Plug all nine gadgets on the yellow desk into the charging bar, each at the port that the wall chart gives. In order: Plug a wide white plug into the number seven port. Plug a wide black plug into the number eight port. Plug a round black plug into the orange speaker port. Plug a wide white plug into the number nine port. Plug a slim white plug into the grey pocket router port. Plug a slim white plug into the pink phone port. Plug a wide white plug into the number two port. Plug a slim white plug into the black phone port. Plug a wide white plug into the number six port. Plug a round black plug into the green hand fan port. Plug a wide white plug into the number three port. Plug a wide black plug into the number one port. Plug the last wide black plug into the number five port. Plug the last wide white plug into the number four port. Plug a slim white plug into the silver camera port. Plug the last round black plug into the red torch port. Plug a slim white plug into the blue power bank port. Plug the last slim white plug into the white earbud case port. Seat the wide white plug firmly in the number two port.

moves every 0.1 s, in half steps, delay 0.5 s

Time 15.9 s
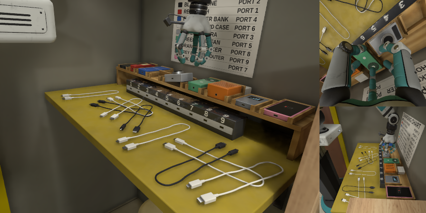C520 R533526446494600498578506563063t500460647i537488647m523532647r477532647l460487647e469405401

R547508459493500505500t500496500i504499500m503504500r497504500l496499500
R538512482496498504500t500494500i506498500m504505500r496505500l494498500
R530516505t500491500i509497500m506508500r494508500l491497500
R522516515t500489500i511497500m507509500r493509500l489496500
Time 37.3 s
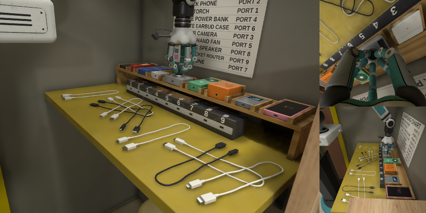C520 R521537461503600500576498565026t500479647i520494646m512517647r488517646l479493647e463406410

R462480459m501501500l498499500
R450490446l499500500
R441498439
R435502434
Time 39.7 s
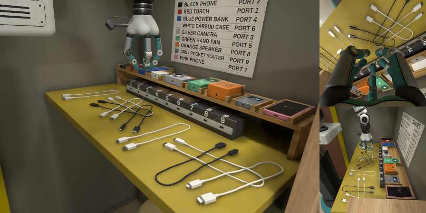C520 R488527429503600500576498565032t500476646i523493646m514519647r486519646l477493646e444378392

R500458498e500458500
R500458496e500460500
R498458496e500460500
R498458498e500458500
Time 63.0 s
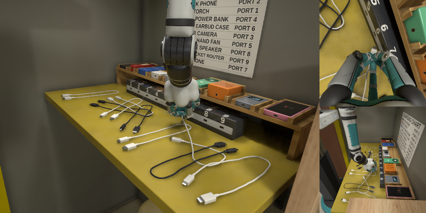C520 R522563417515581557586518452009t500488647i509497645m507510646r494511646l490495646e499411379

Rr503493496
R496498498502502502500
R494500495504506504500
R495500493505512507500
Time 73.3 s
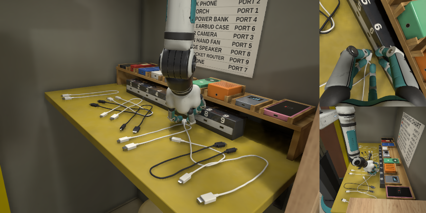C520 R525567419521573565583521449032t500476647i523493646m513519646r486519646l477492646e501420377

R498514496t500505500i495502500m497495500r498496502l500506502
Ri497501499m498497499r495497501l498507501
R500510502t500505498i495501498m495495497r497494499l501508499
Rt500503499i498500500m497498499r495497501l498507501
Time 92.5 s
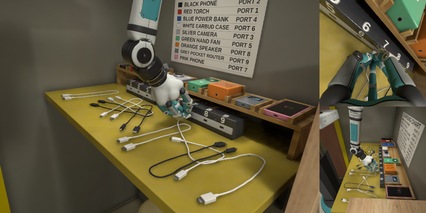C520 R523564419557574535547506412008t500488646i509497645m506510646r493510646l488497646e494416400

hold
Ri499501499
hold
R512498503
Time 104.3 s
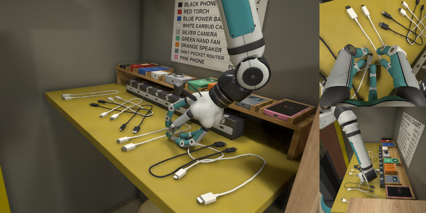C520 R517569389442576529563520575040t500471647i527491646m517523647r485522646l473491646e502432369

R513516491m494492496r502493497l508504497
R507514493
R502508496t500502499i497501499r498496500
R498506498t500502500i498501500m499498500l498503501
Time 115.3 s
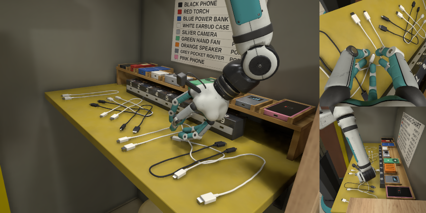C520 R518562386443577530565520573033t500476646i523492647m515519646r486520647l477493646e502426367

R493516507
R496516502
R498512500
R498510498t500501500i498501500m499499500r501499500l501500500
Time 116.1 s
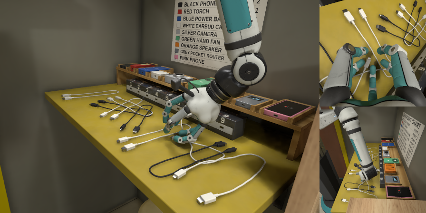C520 R515567392442576528563520575045t500469646i529491647m518524646r482525647l471491646e502430371

Rt500505500i496501500m498496500r500496501l503502501
Rt500501499i498501499m499498499r498498500l500502500
Rt500505498i492503497m495493497r502492497l506504498
Rt500509496i487504494m492489494r505488494l511505494
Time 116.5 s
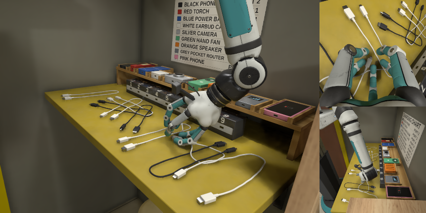C520 R516569391442576528563520575037t500473646i525492647m515522646r486522646l476491646e502432371

Rt500512495i484505492m490487492r507485492l515506492
Rm492490493
Rt500505497i493503496r504488494l510507494
Rt500504498i494503497m496495497l509508494
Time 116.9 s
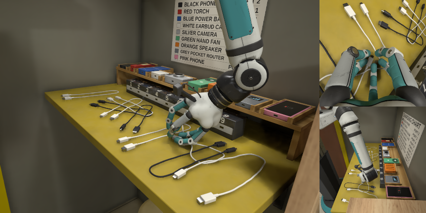C520 R516570391442577528563520575029t500478646i521493646m514518646r489520646l480492646e502433371

hold
Rr503488494
Rt500504498l509508494
Rm496494496
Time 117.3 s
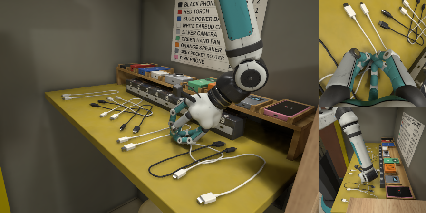C520 R516570391442576528563520575010t500487642i509496640m506508640r495515643l487492643e502433370

Rl510508494
R498496500i494503496r503487494
R498488500t500505498
R498480500m496494497
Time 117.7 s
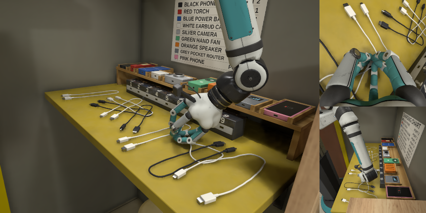C520 R516570391442576528563520575009t500488642i508497641m506508641r495514643l488492643e502433370

R498474500t500504498i494502497m496495497r503488494l509508494
R498478500t500493504i510497506m505507506r494502503l494502504
Rr493503504l493502505
R498496500r492502503l492503504
Rr493499502l495504502
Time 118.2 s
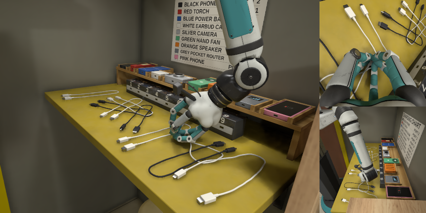C520 R516568391442576528563520575009t500488643i508497641m506508641r496514644l488492643e502431370

hold
Rm501501500r500499500l501500499
Rr503499499l503499499
R493500493
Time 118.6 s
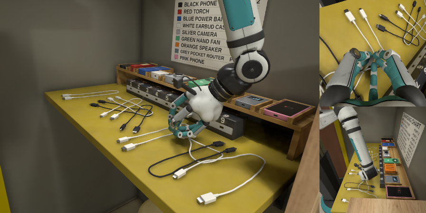C520 R516565391442577528563520575022t500482646i517494646m510514646r490518647l481493648e502428370

R486500484
R471500471l501500499
R455502457500502498500
R442504447500504500500
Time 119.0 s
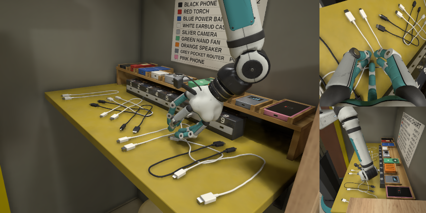C520 R516565391442576528563520575023t500481647i518494647m511515647r487516648l480495647e502428370

R438502447500504500500
R439506453500504500500
R446508460500504500500
R461508469
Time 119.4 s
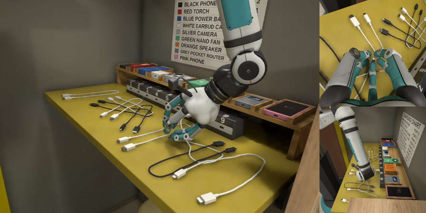C520 R510566385443577529564520574023t500481647i518494647m511515647r488516647l482495647e502426366

R478508483
R489506495498500500500t500497500i503499500m502503500r498503499l496499500
R492498501t500493500i507498500m504505500r496505499l493497500
R494494503t500490500i509497500m506508500r494508500l490497500
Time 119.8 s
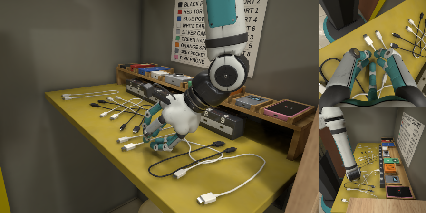C520 R497568374444577531567519572023t500481647i518494647m511515647r488516647l482495646e502423358

R492494503t500491500i509497500m506508500r495508500l491497500
R494488501
R500478498i504499500m502503500r498503500
R511474491t500505500i496502500m497496500r502497500l504501500
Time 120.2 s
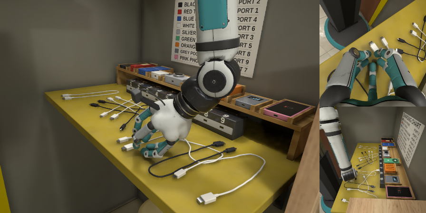C520 R494569372444577531567520572027t500478647i520493647m513517647r487517646l480494646e501423356

R524478481t500505500m497496500l504501500
R525486479t500505500m497496500
Ri498501499m499498499
R500498498t500506497i492502496m495493496r504494497l507502497
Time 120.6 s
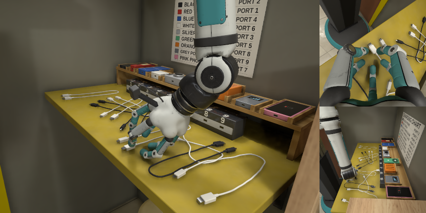C520 R494566372444577531567520572045t500469647i529490647m518525647r482525646l471491646e501420356

Rt500501500i499500500m499499500r501499500l502501500
Rt500503498i495502498m497496498r503496498l504501498
R502498504t500506497i492503496m495493496r505493496l508503496
R511498511t500498501i502499501m501502501r499501501l499500501
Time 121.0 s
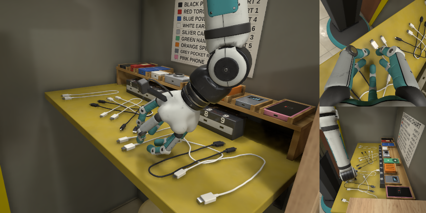C520 R499563369444577531567520572036t500475647i524492647m515521647r485521646l475492646e501419354

R524498523500498500500
R538498535500496500500
R547498544500494500500
R553498548500494500500
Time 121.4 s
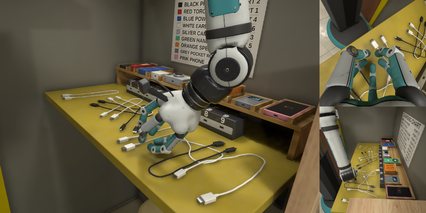C520 R499563369444577531567520572025t500479644i518494644m512516644r488517644l480494644e501419354

R553498548500496500500
R551498546502496500500
R542498539502496500500
R529498527
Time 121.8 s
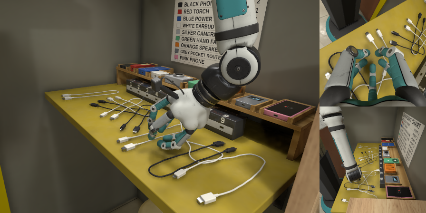C520 R507563376443577529564520574032t500476646i522492646m514519646r486519646l478493646e502422361

R514498516500498498500
hold
R500498500
hold
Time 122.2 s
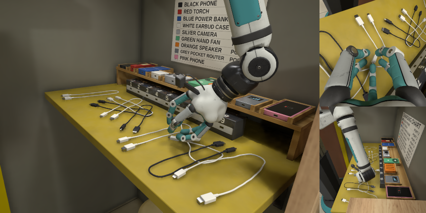C520 R519563386441576527561520576033t500476646i523492646m514520646r486519646l478493646e502428368

hold
R494500501498502498500t500496500i504499500m503503500r498503500l495498500
R487502505498502496500t500495500i505499500m503504500r497504500
R481502508499500494500t500496500
R477504509497500492500
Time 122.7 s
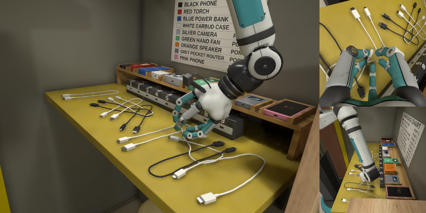C520 R521563388441577527561520577033t500476646i523492646m514520646r486519646l478493646e502429369

R473504511495502489500
R473504509495502489500
R477508507495502491500
R483510506
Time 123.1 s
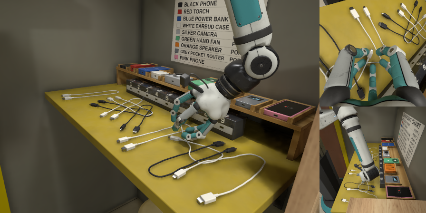C520 R519564389444578526562519576041t500471646i527491646m517523646r484523646l473491646e502427370

R490512503498500498500
R496514500
R498510500
R498506500t500502500i499500500m500499500
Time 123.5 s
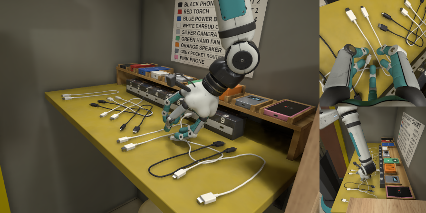C520 R514566391450583524564517575042t500471647i528491646m517523646r483523646l473491646e502421373

R500504498t500501500
R502502498t500504498i495502498m497496498r503496498l505502498
R502502498t500501500i500500501m500500501r500500501l500500501
R500502498t500504501i497501501m498498501r501497501l503501501
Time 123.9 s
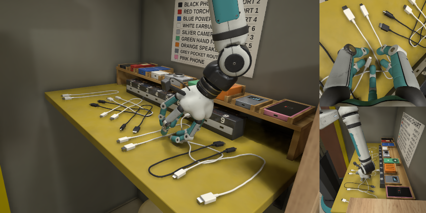C520 R513569392451584523564517575042t500471647i528491646m517523646r483523646l473491646e502423374

Ri498501501m498498501l502501501
R498500498t500505500i495502500m496496500r502496501l504501501
Rt500506500i495502500m497496500r502496501l504502501
Rt500506500i495501500m497496500r502496500l504502500
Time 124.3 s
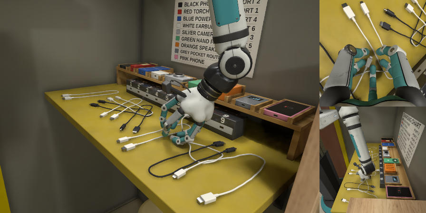C520 R514570392451584523564517575037t500474645i525492645m516521645r485522645l475492645e502424373

R498500500t500505500i495501500m497496500r502495500l505502500
Ri495501500m497495500r499499500l500500499
Rt500504498i494502497m497495497r503493497l507503497
Rt500509496i489504494m493490494r507488494l513505494
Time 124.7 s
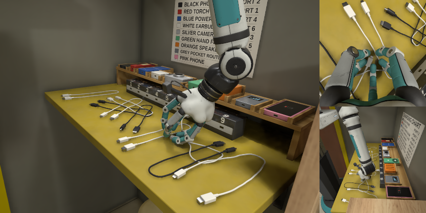C520 R514570391451584523564517575029t500479647i522493647m513519647r487519647l478493647e502424373

Rt500512493i485505490m491487490r510483489l518507490
Ri487504492m492489492r508484490l516508490
Rt500494503i505498504m504505504r497499502l497503502
Rt500494503i506498504r494499502
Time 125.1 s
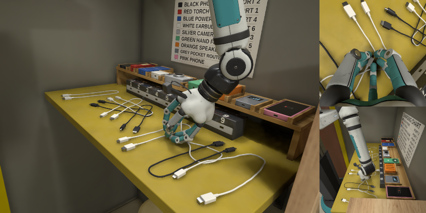C520 R514570391451584523564517575020t500484646i516495646m510514646r489518647l481493647e502425373

Rt500499501i501500501m501501501r498494499l502505499
Rt500498501i503499502m502502502r498497500l500504500
Rr498496500
Rl500505500
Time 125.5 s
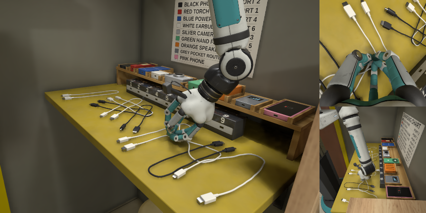C520 R514570391451584523564517575009t500489644i510497643m506508642r495515645l487492645e502425373

Ri501500500r498495499
Rr498494498l501506499
Rr498493498l502506498
Rr498493498
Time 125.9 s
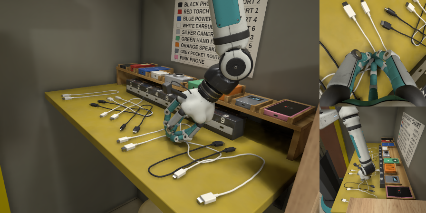C520 R514570391451584523564517575017t500485646i515495646m509512646r492517647l484492647e502425373

Rt500501500i499500500m499499500r499494498l503505498
Rt500502499i497501499m497497498r502493497l506504497
Rt500506497i491503496m494492495r506489494l512506494
R494498497t500510494i486505492m491488491r509484490l517508490
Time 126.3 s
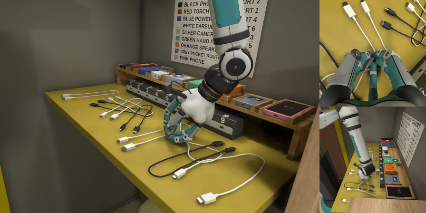C520 R514570392451584523564517575018t500484646i515495646m510513647r491516648l483493648e502425373

R489498495t500509495i487504492m492489492r508483490l516509490
R478496485i490503493m494492494r506485491
R468496476500502500500i491503494l512509492
R461496467t500505498i493503496m496494496r504487493l511509493
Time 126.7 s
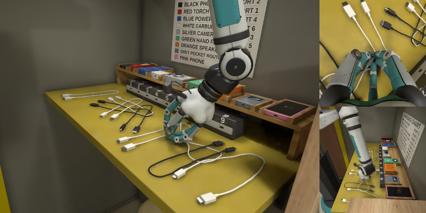C520 R514570391451584523564517575013t500486645i513496645m507510645r493515647l485492647e502425373

R456496461500502500500
R455498457500504500500
R457498455500504500500t500504498i494502496m497495497r503488494l510508494
R457498457500504500500t500502498i495502497m498496498r502489495l508507495
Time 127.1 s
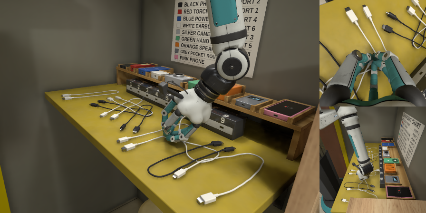C520 R510570389451584524565517574007t500489644i509497643m505507643r495514646l488492646e502423371

R458500461t500501499i497501498m499497499r501490496l507507496
R467500470500502500500i498501498m499498499r500491496l506506496
R480498482t500497502i504499503m503504503r497498501l498504501
R489498491r497497501
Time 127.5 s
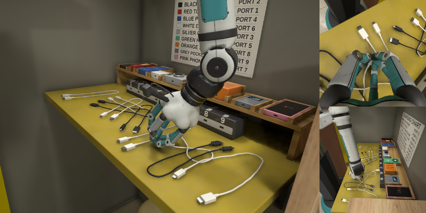C520 R500569379452584525567517572007t500489644i510497644m505507643r495514646l488492646e501419364

Ri503500502r496496500l499505500
Rr497494499l500506499
Rr497493498
Rr497492498l502507498
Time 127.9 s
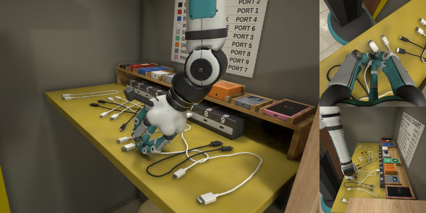C520 R494570373452584527568516571010t500488645i511496645m506508644r495515647l487492646e501418358

Rr497491497l503507497
Rl504508497
Rr498490497l505509497
Rr498490497l506509497
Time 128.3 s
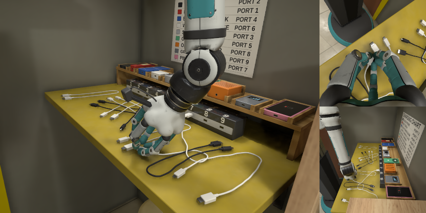C520 R493570372452584526568517571015t500486646i514496647m508511646r492516648l483493648e501418358

Rr498489496l506510496
Rr498488496l507510496
Rr498488495l507511495
Rr498487495l508511495
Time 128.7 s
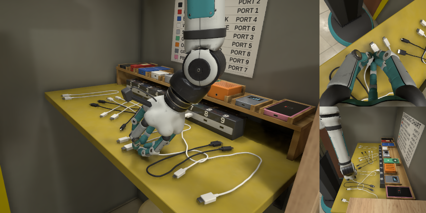C520 R493570372452584526568517571015t500486646i514496647m508511646r491515648l483492648e501418358

Rl508512494
Rr497486495
Rl509513493
Rr497485494
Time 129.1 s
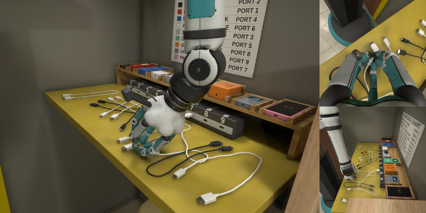C520 R493570372452584526568517571015t500486646i514496647m508511646r492515648l483493648e501418358

Rr497484494l509513493
Rl509514493
Rr497483494l510514493
Rr497483493l510515492
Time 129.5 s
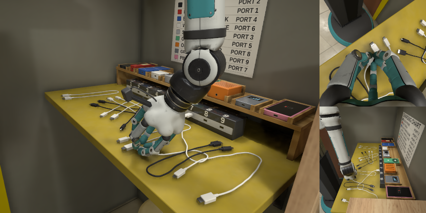C520 R493570372452584526568517571014t500486646i514496647m508511646r492515648l484493648e501418358

Rr497482493
Rl510516492
Rr497481492l511516491
Rl511517491
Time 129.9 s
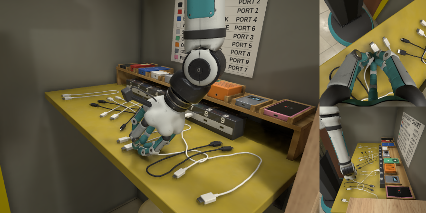C520 R493570372452584526568517571014t500486646i514496647m508511646r492515647l484493648e501418358

Rr497480492
Rl511518491
Rr496479491
Rl512519490
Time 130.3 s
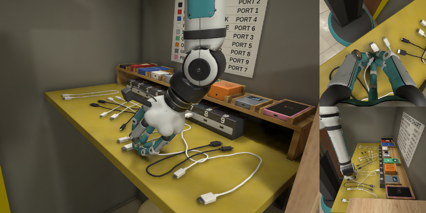C520 R493570372452584526568517571014t500486646i514496647m508511646r492515647l485493647e501418358

Rt500498500i502499500m502502500r495480491l510518490
Rt500495500i505498500m503505500r493482491l507518490
Ri504498500m503504500r492483491l506518490
hold
Rr492483492l506518491
Rt500496500i504499500m503504500r491485493l503517492
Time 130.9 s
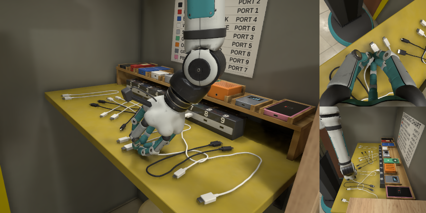C520 R493570372452584526568517571014t500486646i514496647m508511647r492515647l485493647e501418358

R498494500t500495500i505499500m503504500r490487494l501516493
R500490498m503504500r491487494l501516493
R502484498500502500500i503499500r493487494l502515494
R502474500500506500500r495487495
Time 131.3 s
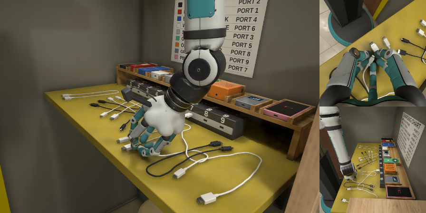C520 R493570372452584526568517571022t500481646i518494647m511515646r489516646l483493646e501418358

R504466500500512500500l504514495
R508472501500514500500l505513495
R510484501500516500500r498487496l505512496
R516488502502524502500l506512496
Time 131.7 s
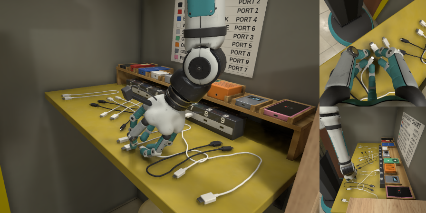C520 R494568372452584526568517571032t500476646i522493647m514519646r483518645l477495645e501416358

R522486504502532502500r499487496
R526484505502536500500r500487496l506511496
R526484503502536500500r500487496l506511496
R524484503502538500500r501487497l507510497
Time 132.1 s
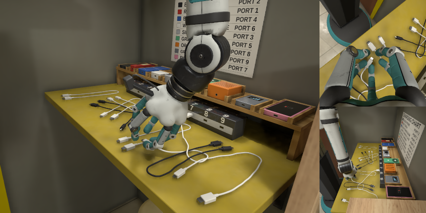C520 R495563373455584530574517565034t500476646i523492646m514520646r482518645l476495645e499411356

R524484505502538500500r501488497
R524488505502538500500r502488496
R526492505502538500500r502489496l506509496
R526494505504536500500r502490496
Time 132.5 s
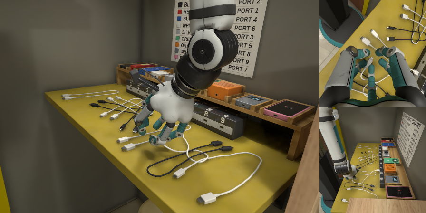C520 R501560374462583541588517545034t500476646i523492646m514520646r482518646l476495646e498409352

R525496507504536500500
R523500507502538500500l505508497
R524500505502538500500r501491496
R524498505502538500500l504507497
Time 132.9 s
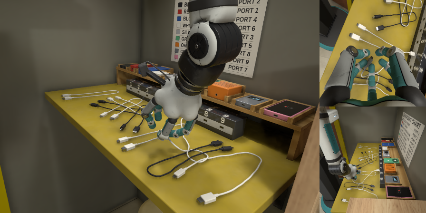C520 R507557375476582551597518518033t500476646i523492646m514520646r484518647l477495646e497407348

R523498507502538498500r501492496
R525498507502536498500
R525498507502536498500l502506498
R525498507502538498500r500493497
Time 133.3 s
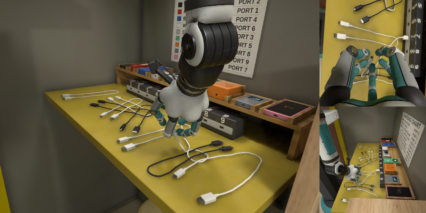C520 R514557377490581558598518490032t500476646i523492646m514520646r485518647l478494646e496407346

R523498507502538498500l501506499
R523498507502536498500r499494498l500506499
R525498507502536498500l500505499
R523498507502538498500r499495498l500505499
